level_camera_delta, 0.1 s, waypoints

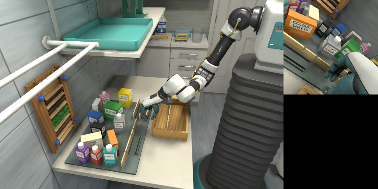R 23 602 738, -5 100 2, -98 -5 18, 15, tips 15 32 124, 24 61 125, 6 62 125, -10 40 66, -22 39 59. Base. Camera 696, -1 54 84, 100 2 0

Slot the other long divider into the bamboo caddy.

R420499432502497500501t500500500i500500500m500500500r500500500l501500499 B500500500
